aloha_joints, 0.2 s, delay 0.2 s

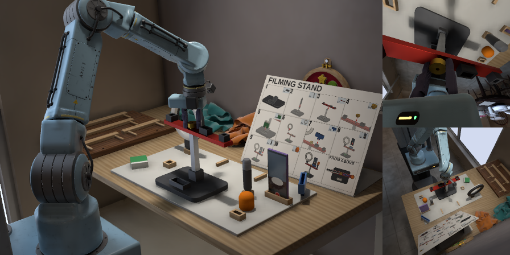R joints -44 35 -45 102 12 65 115, 545 108 204, 0 0 -100, 55 -84 0, 28. Torso joints 524. Base. Camera -407 -1090 738, 58 74 -33, 77 -63 -7
[-0.767, 0.612, -0.792, 1.782, 0.208, 1.139, 2.013, 0.39, 0.524, 0.000, 0.000, 0.000]

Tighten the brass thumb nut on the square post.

[-0.931, 0.703, -1.057, 1.828, 0.371, 1.232, 2.673, 0.00, 0.524, 0.000, 0.000, 0.000]
